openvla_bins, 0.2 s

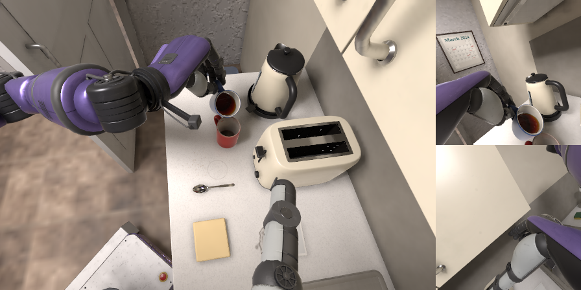R 151 114 225, 55 -52 65, 80 56 -23, 168, tips 26 -19 216, 37 182 218, 7 183 219, -22 184 213, -49 181 180. L -4 -187 665, 40 10 91, -22 97 -1, 0, tips 26 -73 216, 37 -91 218, 6 -95 219, -22 -90 213, -48 -93 191. Camera 726, 4 -42 -91

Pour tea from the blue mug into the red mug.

128 128 128 128 128 128 255 128 128 128 128 128 128 128 128 128 128 128 128 128 128 128 128 128 128 128 128 128 0 128 128 128 128 128 128 128 128 128 128 128 128 128 128 128
